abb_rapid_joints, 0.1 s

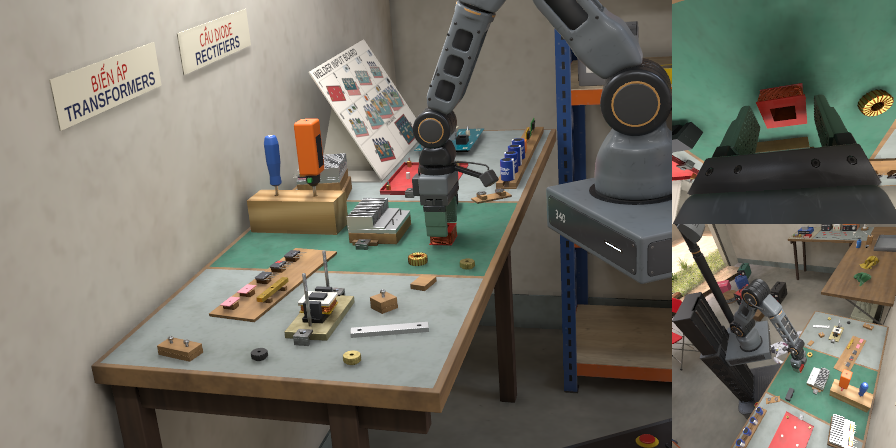R joints 34 29 128 0 23 1, 349 -197 36, 0 0 -100, 58 81 0, 68. Torso joints 501. Base. Camera 948 1360 644, -23 -91 -33, -95 28 -10
MoveAbsJ [34.3,29.4,127.7,0.3,22.8,1.0], vmax, fine, tool0;
g_MoveTo 68.2;
Set_torso [501.3];
Set_base [0.0,0.0,0.0];

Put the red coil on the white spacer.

MoveAbsJ [34.1,31.9,127.3,0.3,20.6,1.1], vmax, fine, tool0;
